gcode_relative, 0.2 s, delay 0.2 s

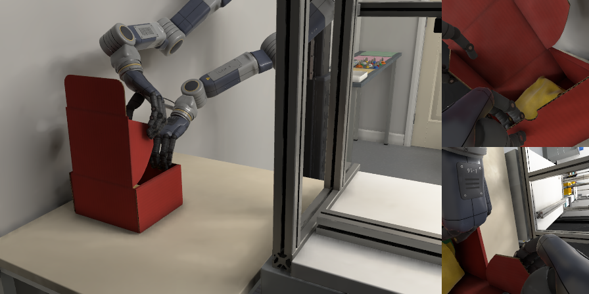R 682 -127 230, 58 5 -82, -35 92 -19, 40, tips 15 19 124, 21 74 125, 4 74 125, -12 75 122, -27 77 109. L 586 -159 102, 34 3 -94, -94 -5 -34, 0, tips 17 -40 123, 27 -52 124, 4 -55 124, -13 -55 123, -26 -60 109. Base. Camera 1452 559 549, -81 -49 -34, -51 86 -3

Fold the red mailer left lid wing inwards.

T1 G91 G1 X3.9 Y-4.3 Z1.9 A-2.1 B-0.8 C2.5 S38.4
